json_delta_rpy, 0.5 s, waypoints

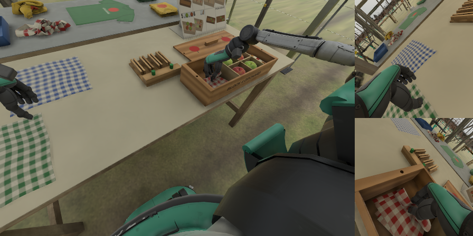R 474 -467 46, -10 -1 -99, 85 52 -9, 0, tips 15 37 125, 21 52 126, 4 50 127, -13 47 122, -27 49 109. L 569 185 101, -1 0 -100, -99 15 1, 51, tips 15 -14 124, 21 -80 126, 4 -80 125, -13 -81 122, -27 -83 110. Base. Head -32 49. Camera 124 -41 454, 46 -35 -82, -52 -85 7

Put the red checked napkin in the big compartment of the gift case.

{"right": {"position": {"x": 9.3, "y": 1.3, "z": 9.1}, "rotation": {"roll": 0.1, "pitch": -1.3, "yaw": 0.0}, "thumb": {"thumb_x": 1.5, "thumb_y": 21.8, "thumb_z": -7.9}, "index": {"index_x": -0.8, "index_y": -10.7, "index_z": -4.1}, "middle": {"middle_x": 0.5, "middle_y": -8.1, "middle_z": -4.1}, "ring": {"ring_x": 0.0, "ring_y": 0.5, "ring_z": -0.4}, "little": {"little_x": -0.6, "little_y": 0.4, "little_z": -0.1}}, "left": {"position": {"x": -0.1, "y": 0.1, "z": 0.0}, "thumb": {"thumb_x": 0.1, "thumb_y": 0.3, "thumb_z": 0.0}, "index": {"index_x": 0.0, "index_y": -0.5, "index_z": 0.0}, "middle": {"middle_x": 0.0, "middle_y": -0.1, "middle_z": 0.0}, "ring": {"ring_x": 0.0, "ring_y": -0.2, "ring_z": 0.0}, "little": {"little_x": 0.1, "little_y": 0.0, "little_z": 0.0}}, "base": {"forward": 0.0, "left": -0.1, "turn_left": 0.0}, "head": {"pan": 0.1, "tilt": 0.0}}
